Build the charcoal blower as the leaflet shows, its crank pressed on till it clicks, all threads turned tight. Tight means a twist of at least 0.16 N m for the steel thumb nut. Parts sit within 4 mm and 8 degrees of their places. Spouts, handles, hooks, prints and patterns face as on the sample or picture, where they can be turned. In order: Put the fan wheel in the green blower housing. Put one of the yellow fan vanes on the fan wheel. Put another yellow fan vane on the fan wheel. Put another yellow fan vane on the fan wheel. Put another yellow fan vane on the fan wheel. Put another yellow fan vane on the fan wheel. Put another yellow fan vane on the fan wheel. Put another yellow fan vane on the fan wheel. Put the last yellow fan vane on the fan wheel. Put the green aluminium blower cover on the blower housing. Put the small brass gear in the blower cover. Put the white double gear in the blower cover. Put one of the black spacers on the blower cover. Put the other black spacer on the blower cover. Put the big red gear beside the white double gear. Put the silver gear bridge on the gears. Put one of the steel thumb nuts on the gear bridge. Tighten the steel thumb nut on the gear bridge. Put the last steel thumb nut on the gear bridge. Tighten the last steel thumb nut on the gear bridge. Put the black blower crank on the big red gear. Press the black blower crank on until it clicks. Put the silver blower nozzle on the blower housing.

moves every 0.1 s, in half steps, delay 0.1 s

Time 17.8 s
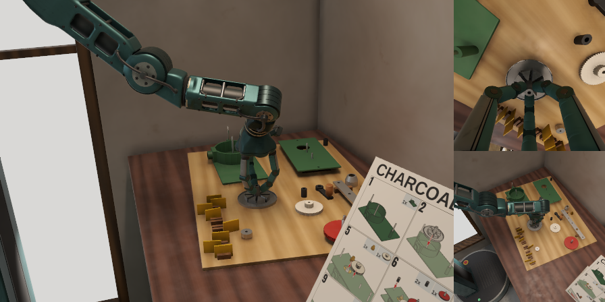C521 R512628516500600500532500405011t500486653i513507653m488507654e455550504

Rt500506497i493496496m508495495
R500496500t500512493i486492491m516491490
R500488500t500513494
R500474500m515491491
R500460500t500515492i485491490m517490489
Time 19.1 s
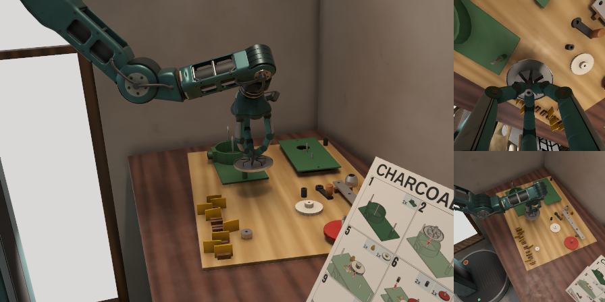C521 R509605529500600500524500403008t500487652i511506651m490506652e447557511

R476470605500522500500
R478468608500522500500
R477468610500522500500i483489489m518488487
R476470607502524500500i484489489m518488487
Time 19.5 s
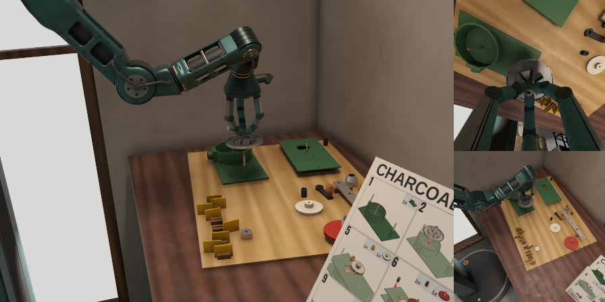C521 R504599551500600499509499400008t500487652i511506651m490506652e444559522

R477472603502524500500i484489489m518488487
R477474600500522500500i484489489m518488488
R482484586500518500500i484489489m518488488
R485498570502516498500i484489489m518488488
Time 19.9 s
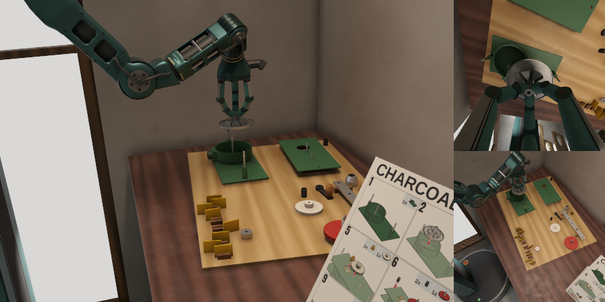C521 R500594570500600499494499400008t500487652i511506651m490506652e442559529

R489514549502512498500i484489489m518487488
R492526533500508500500i484489489m518487488
R495536515500504500500i484489489m518487488
R499540506i484489489m518487487
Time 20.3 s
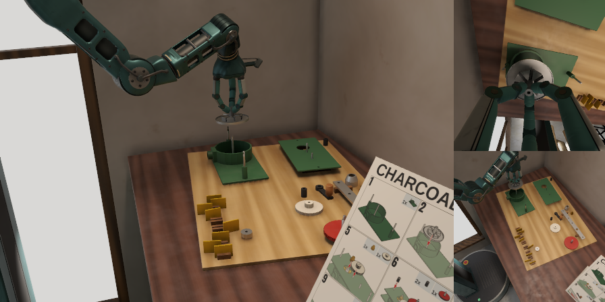C521 R498597582500600500484499401008t500487652i511506651m490506652e439559535

R498538500i484489489m518487487
R498530500i484489489m518487487
R500520500i484489489m518487487
R500512500i484489489m518487487
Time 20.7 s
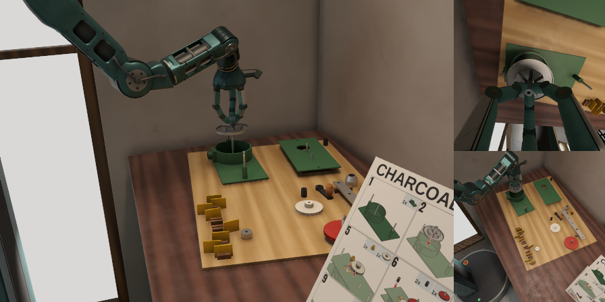C521 R497605583500600500484500401008t500487652i511506651m490506652e438560534

Ri484489489m518487487
Ri484488489m518487487
Ri484488489m517487487
Ri484488489m517487487
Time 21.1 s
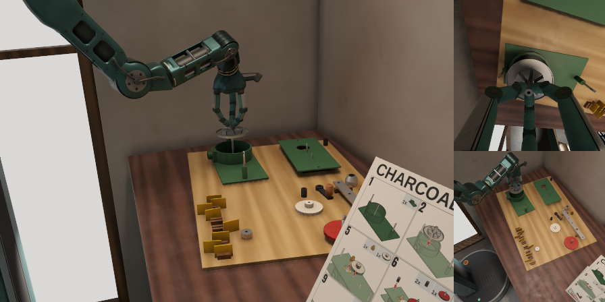C521 R497606583500600500484500401008t500487652i511506651m490506652e438560534

Ri484488489m517487488
R500500500502502500500i484488489m517487488
R500502498i484488489m517486488
R498506498504502503500i484488489m517486488
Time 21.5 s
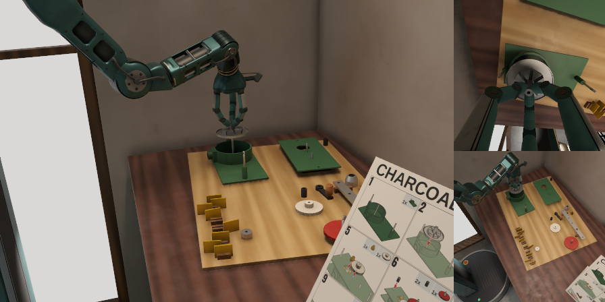C521 R498607583500600501483501401008t500487652i511506651m490506652e438560534

R498510498504502503500i484488489m517486488
R498512498504502503500i485488489m517486488
R500510498i485488489m517486487
R500506498i485488489m517486487
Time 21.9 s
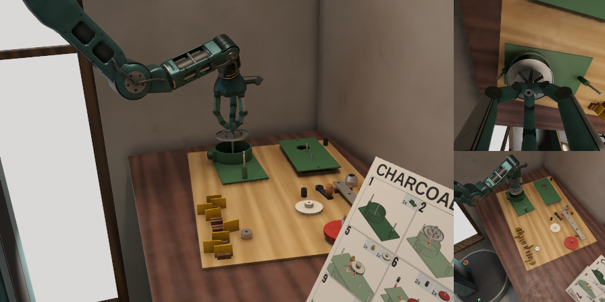C521 R497609582498600503482503402008t500487652i511506651m490506652e437561533

R500502500i485488489m517486487
R500500500i485488489m517486487
Ri485488489m517486488
Ri485488489m517486488
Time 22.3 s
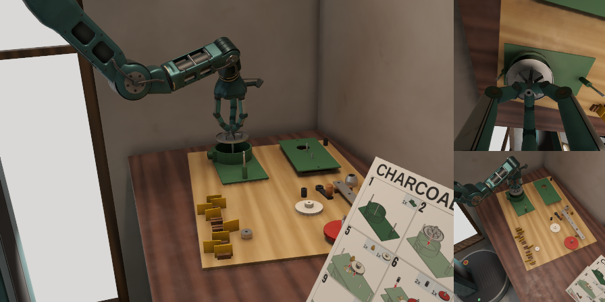C521 R497610582498600503482503402008t500487652i511506651m490506652e437561533

Ri485487489m517486487
R498498500i485487489m517485487
R498506500i485487489m516485487
R498516500i485487489m516485487
R500528500i485487489m516485487
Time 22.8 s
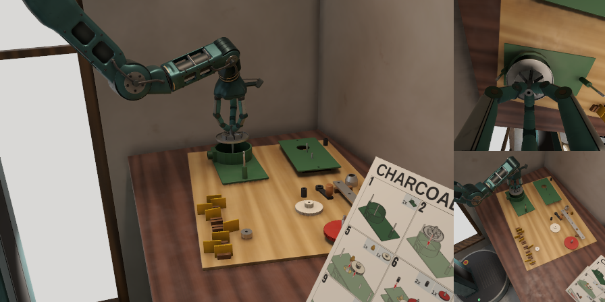C521 R497611582498600503482503402008t500487652i511506651m490506652e437561533

R500540500i485487489m516485487
R500546498i485487489m516485487
R500546500t500517490i485487489m516485488
R500540500i485487489m516485488
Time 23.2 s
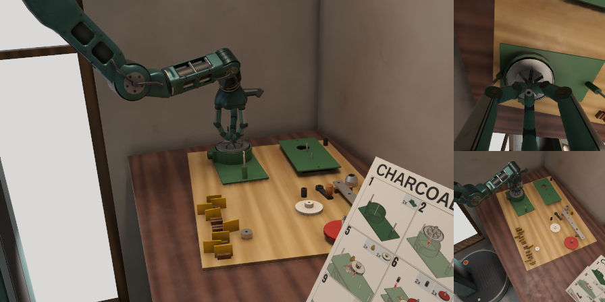C521 R497620582498600503482502402008t500487652i511506651m490506652e437561533

R498532500i485487489m516485488
R498518500i485487490m516485488
R500508500i485487490m516485488
R500502500i485487489m516485488
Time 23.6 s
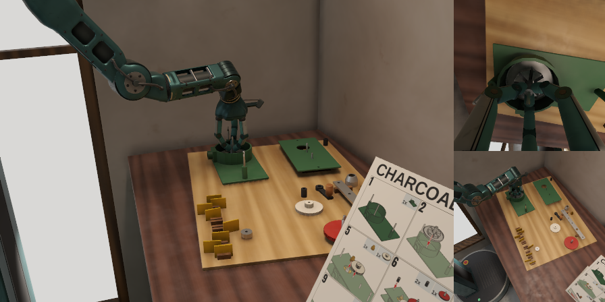C521 R497626582498600503482503402008t500487652i511506652m490506652e437561533

Ri485487489m516485488
Ri485487489m516485488
Ri485487489m516485488
Rt500513493i489490492m512489491
Rt500505498i496496498m504496498
Rt500499500i501500500m499500500
Rt500499500i501501500
Rt500498500i501501500m499501500
R500500500t500498499i502501499m498501499
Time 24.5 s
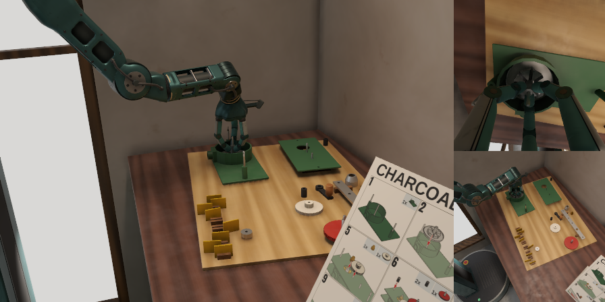C521 R497626582498600503482503402012t500484653i512507652m488507653e437561533

R500498500t500496499i503502499m497502499
R500490500t500497500i503502500
R500480500m496502501
R498476500
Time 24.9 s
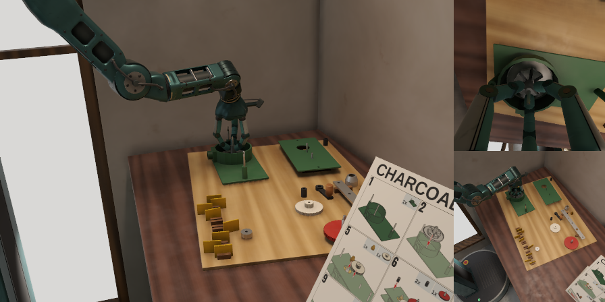C521 R497625582498600503482503402019t500481652i515509651m486508652e437561533

R500478500i501501501
R500486500
hold
hold
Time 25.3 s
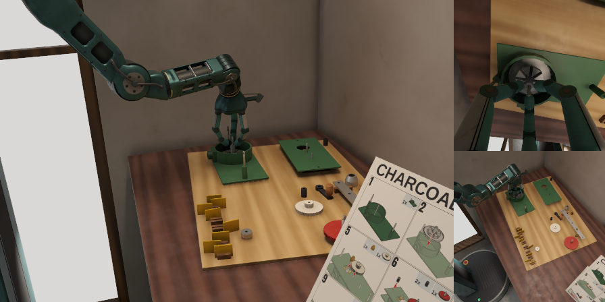C521 R497621582498600503482503402022t500480652i517510652m484509653e437561532

hold
R500492500t500505500i496498500m504498500
R500486500t500504498i495497497m506497497
R498476498t500502500i498499500m502499500
R500468492500502500500t500502499i497498499m503498498
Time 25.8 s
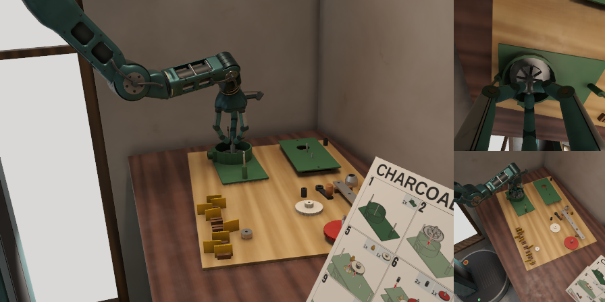C521 R497618582498600503482503402013t500484651i513507651m488507651e437561532

R496462479500504500500t500508497i491495496m510494495
R492464464500508500500t500499500i500500501m501500500
R488470445500512502500t500504498i495497497m505497497
R483476428498516502500t500497503i504502503m495503504
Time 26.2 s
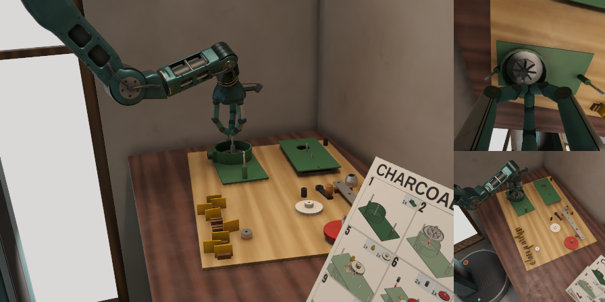C521 R496612577498600504478503402006t500487650i509505650m492505650e435563530

R478488408498520500500t500501500i498499499m501499500
R475498394498522500500t500506498i492495496m508496496
R474504387498526502500t500499501i503502502m497502502
R475506385498528502500i505503503m495503503
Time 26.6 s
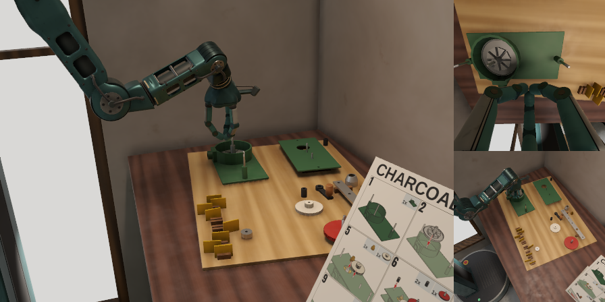C521 R492609557499600503464502407000t500490650i507504649m493504649e427569521

R475506385496530501500
R475506385496532499500
R475506385496534499500t500499500
R475506385498534500500
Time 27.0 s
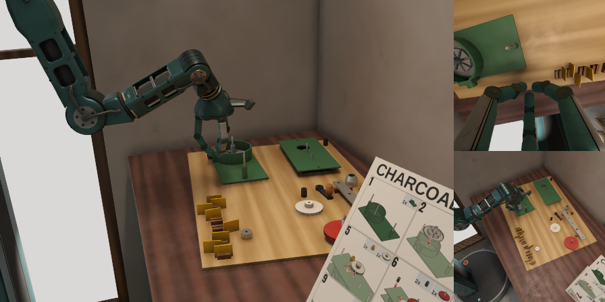C521 R486611533500600502444501417011t500486653i512507652m488507653e416574512

R477504392498534502500
R478504400498534502500
R481504415496528499500
R486504432496522499500
